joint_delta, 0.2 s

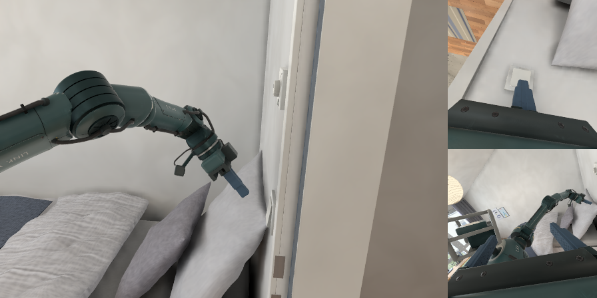R joints 85 25 -29 88 -34 81 -11, 344 -50 1515, -49 87 -7, 84 45 -31, 110. L joints 119 31 120 56 85 65 91, 521 672 1161, 66 -1 -75, 1 100 0, 0. Torso joints 508. Camera 518 -143 1507, -5 96 -29, 100 7 4

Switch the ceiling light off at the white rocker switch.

R501499499498499500499500 L469510523483513485496501
